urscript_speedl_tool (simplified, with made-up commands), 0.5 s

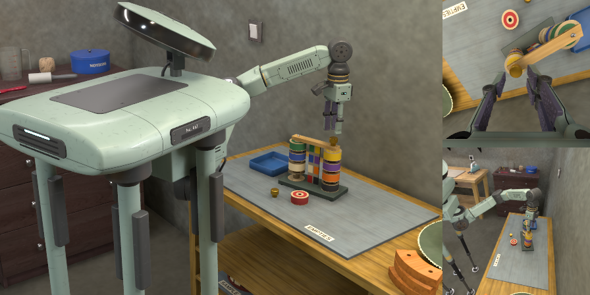R 356 621 1733, 0 100 0, -31 0 95, 38. Base. Camera 866, 0 37 93, 100 0 0

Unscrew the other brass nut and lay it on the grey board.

speedl(in_tool([-0.002, -0.001, 0.018, 0.00, 0.01, 0.05]), a=5)
rq_move(175)
set_base([0.000, 0.000, 0.000])
